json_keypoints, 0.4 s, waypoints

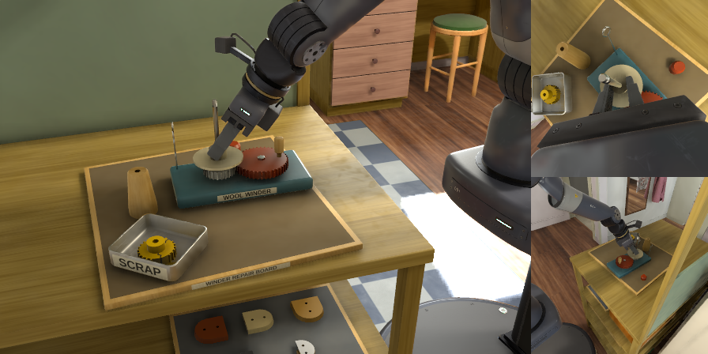R 595 -120 87, 46 -34 -82, -59 -81 0, 26. Base. Camera 846 663 499, -34 -80 -50, -92 40 -2
{"arm": {"points": [540.5, -79.4, 185.3, 608.8, -101.6, 86.5, 581.7, -138.6, 86.7]}, "base": [0.0, 0.0, 0.000]}

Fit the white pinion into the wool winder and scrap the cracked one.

{"arm": {"points": [541.3, -80.5, 185.2, 614.9, -94.9, 86.2, 577.1, -146.4, 86.2]}, "base": [-0.2, -0.2, 0.000]}
